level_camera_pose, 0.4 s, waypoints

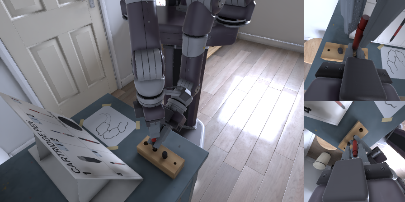R -19 434 348, 0 100 0, -22 0 98, 25. L -18 505 352, -55 52 -66, -76 0 64, 15. Base. Camera 584, -4 67 74, 100 5 0
R495609337500600500478500598025 L495626338445552434424500564015 B500500500

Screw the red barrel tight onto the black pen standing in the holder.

R495609337501600500410500543025 L495626338445552435424500565009
